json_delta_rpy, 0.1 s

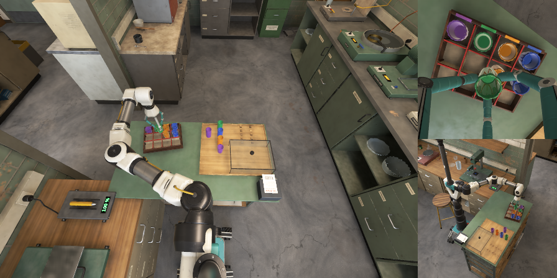R 344 -741 148, 0 0 -100, -100 -6 0, 36, tips 0 -24 198, 23 13 199, -20 12 199. Base. Head -88 58. Camera -19 -81 1078, 2 -52 -85, -100 -3 0

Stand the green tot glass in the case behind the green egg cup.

{"arm": {"position": {"x": 4.3, "y": 1.4, "z": -10.5}, "grip": 0.12, "thumb": {"thumb_x": 0.0, "thumb_y": -1.2, "thumb_z": 1.0}, "index": {"index_x": -1.5, "index_y": 0.5, "index_z": 0.0}}}
